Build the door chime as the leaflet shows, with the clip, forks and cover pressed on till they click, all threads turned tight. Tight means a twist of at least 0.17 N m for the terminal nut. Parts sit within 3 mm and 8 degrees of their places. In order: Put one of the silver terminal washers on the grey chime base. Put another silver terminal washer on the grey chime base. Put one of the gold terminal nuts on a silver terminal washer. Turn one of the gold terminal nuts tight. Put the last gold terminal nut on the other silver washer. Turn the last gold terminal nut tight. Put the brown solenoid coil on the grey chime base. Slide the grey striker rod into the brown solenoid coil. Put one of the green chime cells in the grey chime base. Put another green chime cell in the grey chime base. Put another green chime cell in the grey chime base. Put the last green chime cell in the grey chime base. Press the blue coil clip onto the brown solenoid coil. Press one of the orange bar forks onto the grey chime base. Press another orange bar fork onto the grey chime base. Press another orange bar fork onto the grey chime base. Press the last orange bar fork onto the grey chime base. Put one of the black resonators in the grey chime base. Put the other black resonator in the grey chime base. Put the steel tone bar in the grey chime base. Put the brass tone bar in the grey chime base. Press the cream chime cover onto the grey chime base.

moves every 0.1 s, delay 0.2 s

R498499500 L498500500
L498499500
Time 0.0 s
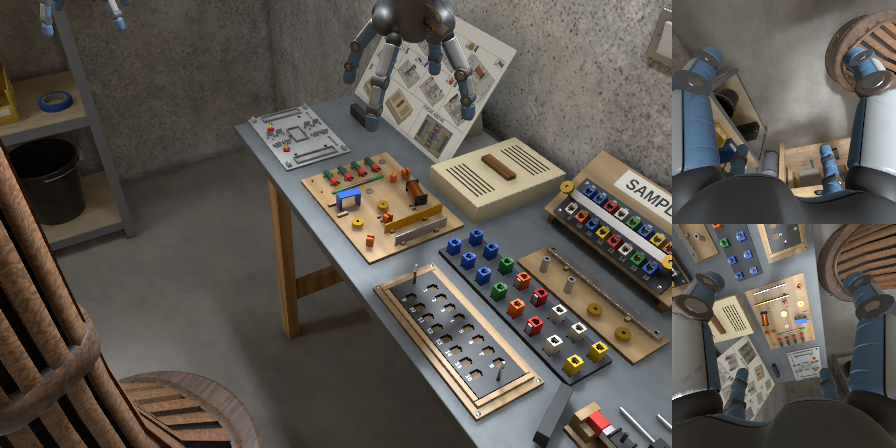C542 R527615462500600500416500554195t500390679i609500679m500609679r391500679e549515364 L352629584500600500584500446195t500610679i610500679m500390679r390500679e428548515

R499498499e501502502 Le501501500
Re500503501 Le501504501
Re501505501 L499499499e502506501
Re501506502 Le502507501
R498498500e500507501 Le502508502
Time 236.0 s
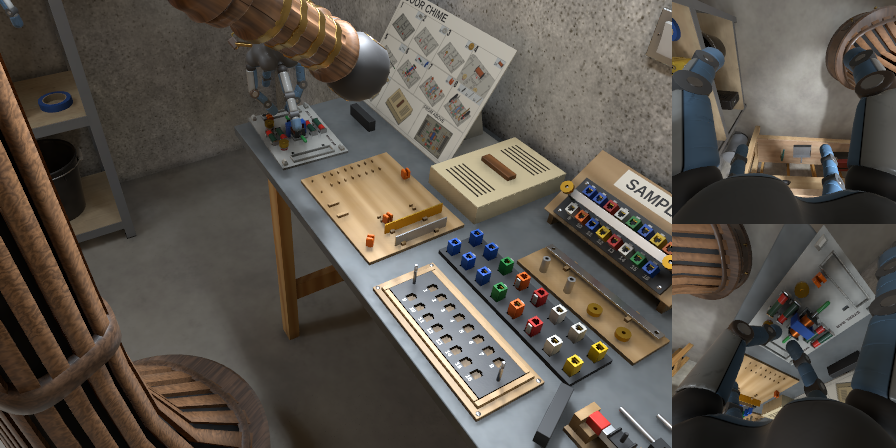C542 R468673545505599491595498531017t500482679i642500661m500518679r359500662e509608457 L290627576500600500598500479195t500610679i610500679m500390679r390500679e392564570

R526500450501509501500r498500498e521508450
R525500451501509501500r497500497e532490454
R526500450501510500500r497500497e541474457
R528501447501511500500i501500499r495500496e547461455
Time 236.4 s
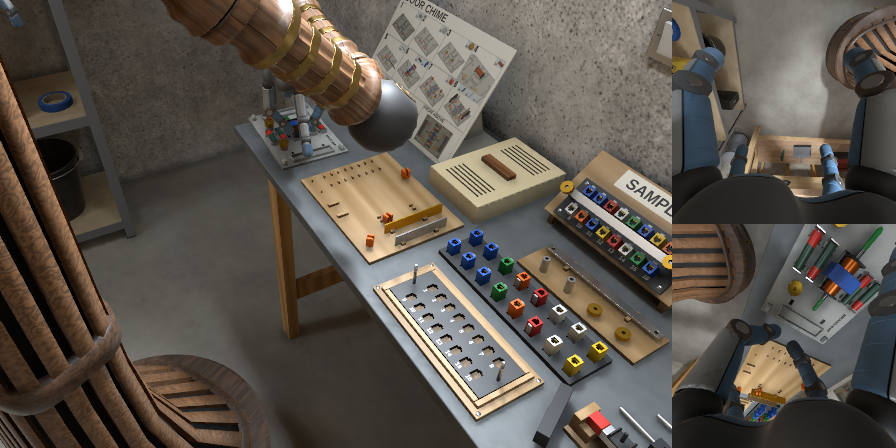C542 R479673524502600494599499517019t500481678i645500658m500519679r358500661e520611433 L289628576500600500598500479195t500610679i610500679m500390679r390500679e392564570

R530501443501511501500r495500496e545457450
R530500441501511502500e529470441
R529500442501511502500e513486433
R528500444502510501500e503492432
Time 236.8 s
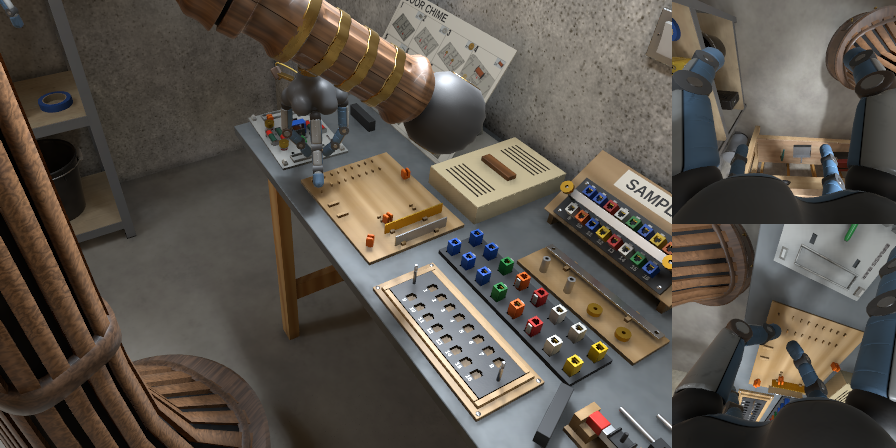C542 R490673503502600497600498503019t500481678i645500659m500519679r356500659e534598416 L289628576500600500598500479195t500610679i610500679m500390679r390500679e392565570

R528500444502510500500e499489432
R528500444501510500500
R529501444501509500500
R528503445501508500500e487482437
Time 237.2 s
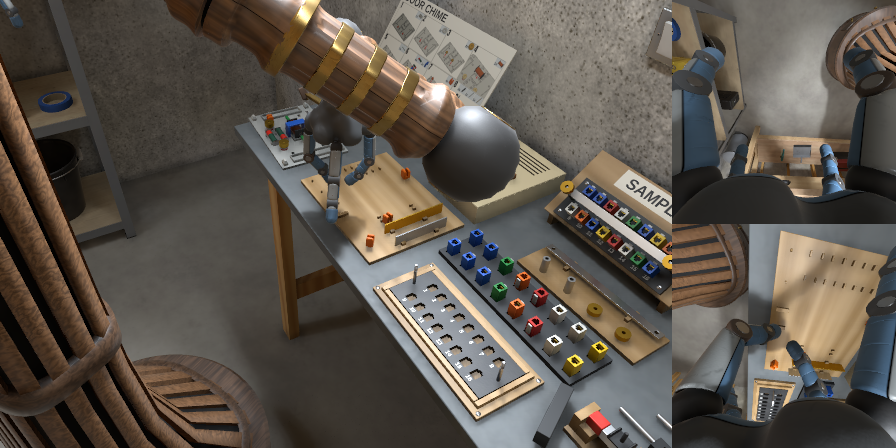C542 R502673478501600501599500487019t500481678i645500659m500519679r354500658e536593384 L290627576500600500598500479195t500610679i610500679m500390679r390500679e392565570

R526505449501507500500
R518510464500505500500
R509513480500503500500
R504510493
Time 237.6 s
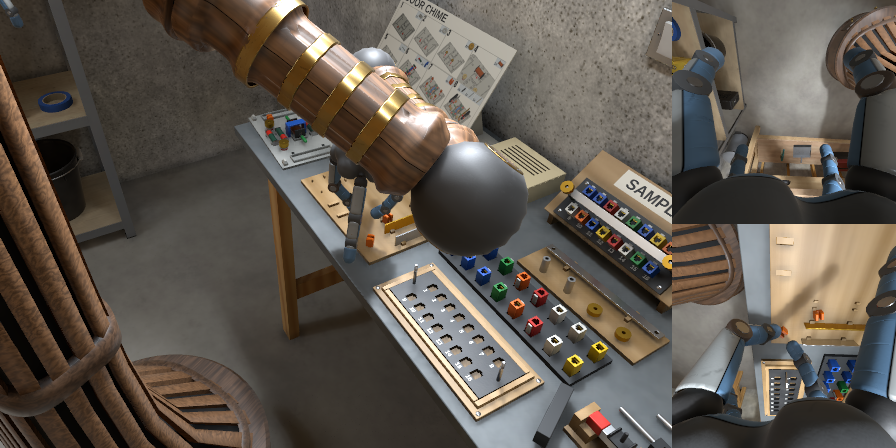C542 R514675456501600503597500475019t500481678i645500659m500519679r354500658e529585354 L290627576500600500598500479195t500610679i610500679m500390679r390500679e392565570

hold
hold
R498499499
hold
